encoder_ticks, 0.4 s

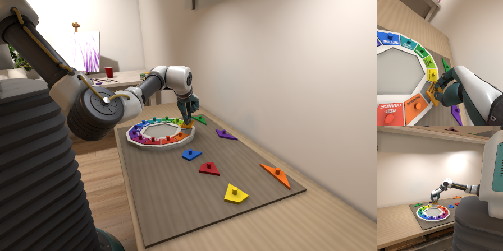R joints 1 41 103 46 -61 -16, 463 -402 79, 6 -9 -99, 93 38 3, 6, tips 15 35 124, 24 56 126, 6 58 125, -10 40 63, -22 39 58. Torso joints 357. Base. Camera -254 -800 407, 81 44 -39, 47 -88 -3
2065,2520,3222,2571,1355,1865,6,15,35,124,24,56,126,6,58,125,-10,40,63,-22,39,58,357,0,0,2048

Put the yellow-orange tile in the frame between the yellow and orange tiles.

2074,2490,3199,2561,1353,1828,5,16,37,124,24,55,126,6,57,125,-10,40,64,-21,39,58,357,0,0,2048
